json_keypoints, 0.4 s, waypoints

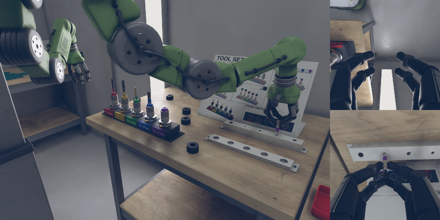R 624 -426 85, 26 0 -97, 0 100 0, 5, tips 18 -9 146, 18 11 146, -18 6 145, -18 -5 145. L 360 456 160, 14 0 -99, 0 100 0, 42, tips 18 29 146, 18 -29 146, -18 -29 147, -18 29 147. Base. Camera -162 -595 425, 68 63 -38, 66 -75 -4
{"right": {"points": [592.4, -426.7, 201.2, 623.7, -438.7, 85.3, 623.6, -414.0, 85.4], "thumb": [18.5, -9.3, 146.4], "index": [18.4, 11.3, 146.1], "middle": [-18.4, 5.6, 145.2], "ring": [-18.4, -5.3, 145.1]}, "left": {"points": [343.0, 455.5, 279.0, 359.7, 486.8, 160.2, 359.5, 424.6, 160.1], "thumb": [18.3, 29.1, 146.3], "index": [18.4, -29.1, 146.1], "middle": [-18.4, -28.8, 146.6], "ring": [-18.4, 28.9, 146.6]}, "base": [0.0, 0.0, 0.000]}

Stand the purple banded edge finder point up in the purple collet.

{"right": {"points": [592.7, -426.4, 209.6, 623.9, -435.9, 93.6, 623.8, -415.9, 93.7], "thumb": [18.5, -3.3, 144.1], "index": [18.4, 1.9, 142.8], "middle": [-18.4, -1.6, 143.0], "ring": [-18.4, 1.9, 142.9]}, "left": {"points": [343.1, 455.5, 279.0, 359.8, 486.9, 160.2, 359.6, 424.5, 160.1], "thumb": [18.3, 29.2, 146.3], "index": [18.4, -29.3, 146.1], "middle": [-18.4, -29.1, 146.6], "ring": [-18.4, 29.2, 146.6]}}
